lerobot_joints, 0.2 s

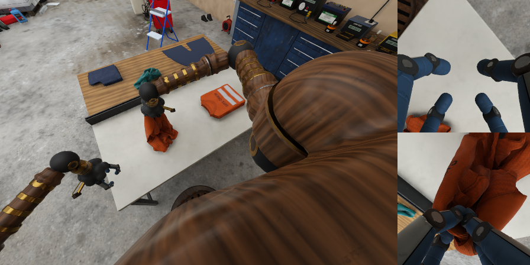R joints 40 82 -106 117 51 -77 -5, 675 -99 291, 40 0 -92, 0 100 0, 7, tips 0 -8 181, 4 3 181, -5 18 180, -23 -1 172. L joints 74 66 -112 123 58 -87 -35, 500 301 179, -1 0 -100, 0 100 0, 59, tips 0 40 179, 39 0 179, 0 -39 179, -39 0 179. Torso joints 552. Base. Head -34 60. Camera 92 -36 959, 40 -28 -87, -56 -83 0
{"right_j1.pos": 39.6, "right_j2.pos": 81.6, "right_j3.pos": -105.6, "right_j4.pos": 116.9, "right_j5.pos": 51.2, "right_j6.pos": -76.9, "right_j7.pos": -5.4, "right_grip.pos": 3, "right_thumb_x.pos": 0.0, "right_thumb_y.pos": -8.2, "right_thumb_z.pos": 180.8, "right_index_x.pos": 4.3, "right_index_y.pos": 2.8, "right_index_z.pos": 181.0, "right_middle_x.pos": -4.5, "right_middle_y.pos": 18.2, "right_middle_z.pos": 180.3, "right_ring_x.pos": -22.8, "right_ring_y.pos": -0.9, "right_ring_z.pos": 171.9, "left_j1.pos": 73.6, "left_j2.pos": 65.6, "left_j3.pos": -111.6, "left_j4.pos": 122.5, "left_j5.pos": 58.0, "left_j6.pos": -86.6, "left_j7.pos": -35.4, "left_grip.pos": 30, "left_thumb_x.pos": 0.0, "left_thumb_y.pos": 39.7, "left_thumb_z.pos": 179.1, "left_index_x.pos": 39.3, "left_index_y.pos": 0.0, "left_index_z.pos": 178.7, "left_middle_x.pos": 0.0, "left_middle_y.pos": -39.3, "left_middle_z.pos": 178.7, "left_ring_x.pos": -39.3, "left_ring_y.pos": 0.0, "left_ring_z.pos": 178.7, "t1.pos": 551.7, "forward.pos": 0.0, "left.pos": 0.0, "turn_left.pos": 0.0, "pan.pos": -34.0, "tilt.pos": 60.5}

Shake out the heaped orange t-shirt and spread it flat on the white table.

{"right_j1.pos": 38.7, "right_j2.pos": 79.7, "right_j3.pos": -107.3, "right_j4.pos": 112.6, "right_j5.pos": 48.1, "right_j6.pos": -73.9, "right_j7.pos": -6.7, "right_grip.pos": 0, "right_thumb_x.pos": 0.0, "right_thumb_y.pos": 26.6, "right_thumb_z.pos": 154.9, "right_index_x.pos": -45.6, "right_index_y.pos": 0.3, "right_index_z.pos": 140.1, "right_middle_x.pos": 0.3, "right_middle_y.pos": -29.1, "right_middle_z.pos": 143.0, "right_ring_x.pos": 2.8, "right_ring_y.pos": -0.5, "right_ring_z.pos": 155.8, "left_j1.pos": 73.6, "left_j2.pos": 65.5, "left_j3.pos": -111.7, "left_j4.pos": 122.5, "left_j5.pos": 58.0, "left_j6.pos": -86.6, "left_j7.pos": -35.4, "left_grip.pos": 31, "left_thumb_x.pos": 0.0, "left_thumb_y.pos": 39.7, "left_thumb_z.pos": 179.1, "left_index_x.pos": 39.5, "left_index_y.pos": 0.0, "left_index_z.pos": 178.7, "left_middle_x.pos": 0.0, "left_middle_y.pos": -39.5, "left_middle_z.pos": 178.7, "left_ring_x.pos": -39.5, "left_ring_y.pos": 0.0, "left_ring_z.pos": 178.7, "t1.pos": 552.0, "forward.pos": 0.0, "left.pos": 0.0, "turn_left.pos": 0.0, "pan.pos": -34.0, "tilt.pos": 60.5}
